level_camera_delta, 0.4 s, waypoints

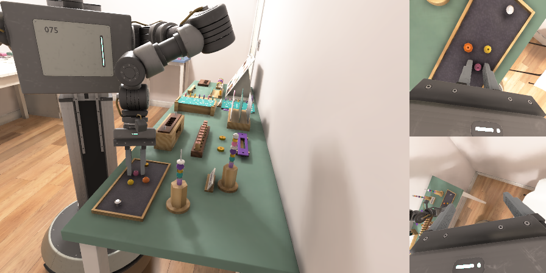R -611 67 421, 52 72 -46, -82 27 -50, 110. L -161 384 560, 8 94 -33, -98 1 -21, 25. Base. Camera 407, 4 42 91, 100 -9 0

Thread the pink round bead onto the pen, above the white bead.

R500500500 L500500500500500500477 B500500500
